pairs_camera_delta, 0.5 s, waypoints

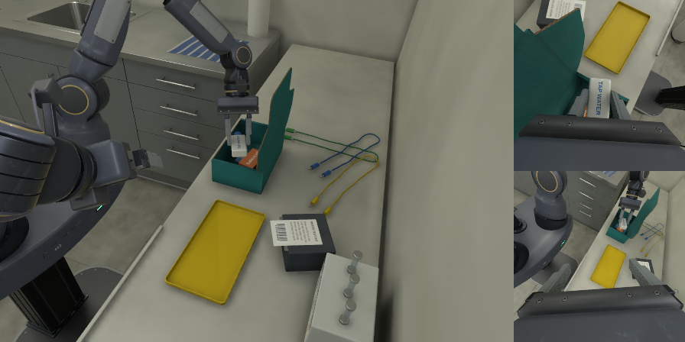R -208 5 518, 5 4 100, 96 -27 -3, 110. L -50 -83 962, 2 98 17, -100 4 -9, 41. Base. Camera 720, 6 -75 -66

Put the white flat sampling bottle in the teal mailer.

R: position x=+0 y=+0 z=+0 | L: position x=+43 y=-26 z=+67 rotation rx=+0.4 ry=-5.7 rz=-2.5 grip=-3 | base forward=+0 left=+0 turn_left=+0.0
